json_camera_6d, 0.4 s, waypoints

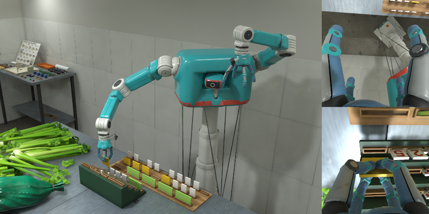R -316 298 1917, 0 95 30, 9 30 -95, 5, tips 0 -9 121, 10 0 122, 0 9 122, -9 0 122. L 362 -124 1564, -1 93 36, -99 4 -13, 126, tips 0 73 123, 73 0 123, 0 -73 123, -73 0 123. Base. Camera 1063, 1 -93 -36
{"right": {"position": [-0.316, 0.298, 1.917], "rotation": [0.996, -0.027, 0.082, 0.086, 0.299, -0.950], "gripper": 0.005, "thumb": [0.000, -0.009, 0.121], "index": [0.010, 0.000, 0.122], "middle": [0.000, 0.009, 0.122], "ring": [-0.009, 0.000, 0.122]}, "left": {"position": [0.362, -0.124, 1.564], "rotation": [0.140, 0.357, -0.924, -0.990, 0.043, -0.133], "gripper": 0.126, "thumb": [0.000, 0.073, 0.123], "index": [0.073, 0.000, 0.123], "middle": [0.000, -0.073, 0.123], "ring": [-0.073, 0.000, 0.123]}, "base": [0.000, 0.000, 0.000]}

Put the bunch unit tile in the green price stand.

{"right": {"position": [-0.317, 0.319, 1.926], "rotation": [0.996, -0.024, 0.083, 0.087, 0.297, -0.951], "gripper": 0.000, "thumb": [0.000, 0.017, 0.099], "index": [-0.029, 0.000, 0.083], "middle": [0.000, -0.030, 0.083], "ring": [0.028, 0.000, 0.084]}, "left": {"position": [0.362, -0.124, 1.564], "rotation": [0.140, 0.357, -0.924, -0.990, 0.043, -0.133], "gripper": 0.126, "thumb": [0.000, 0.073, 0.123], "index": [0.073, 0.000, 0.123], "middle": [0.000, -0.073, 0.123], "ring": [-0.073, 0.000, 0.123]}, "base": [0.000, 0.000, 0.000]}
